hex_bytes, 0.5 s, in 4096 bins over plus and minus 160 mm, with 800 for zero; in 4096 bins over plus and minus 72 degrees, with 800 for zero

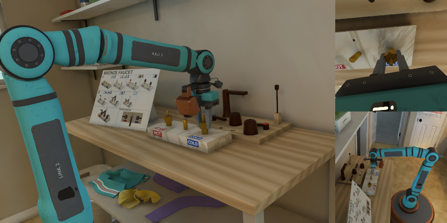R 98 307 1013, 0 100 0, 75 0 -66, 29. Base. Camera 382, -3 23 97, 99 11 0

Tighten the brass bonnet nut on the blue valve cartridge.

800800800800801803A22800800800
